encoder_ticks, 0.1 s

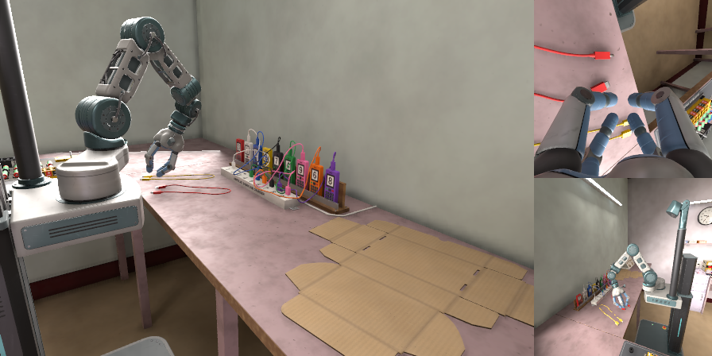R joints -64 48 26 122 -30 53 -77, 312 321 65, -47 18 -87, -31 88 35, 31, tips 0 -25 157, 25 0 157, 0 25 157, -25 0 157. Torso joints 574. Base. Camera -42 -921 416, 54 79 -30, 83 -56 1
1320,2594,2339,3438,1707,2652,1176,31,0,-25,157,25,0,157,0,25,157,-25,0,157,574,0,0,2048

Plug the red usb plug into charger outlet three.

1325,2592,2345,3434,1701,2655,1171,32,0,-26,158,26,0,157,0,25,157,-25,0,158,574,0,0,2048
